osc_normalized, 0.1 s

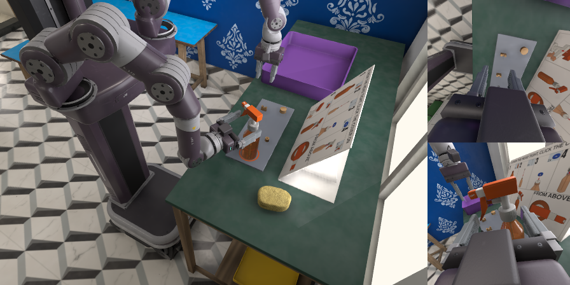R 445 112 158, 43 90 -1, 90 -43 -7, 94. L 406 367 174, 0 0 -100, 100 0 0, 46. Base. Camera 656 -504 814, -31 57 -76, 88 48 0

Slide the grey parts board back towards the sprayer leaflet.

[-0.028, -0.068, 0.018, 0.016, -0.002, 0.022, -0.99, 0.000, 0.000, 0.000, 0.000, 0.000, 0.000, 0.03, 0.000, 0.000, 0.000]
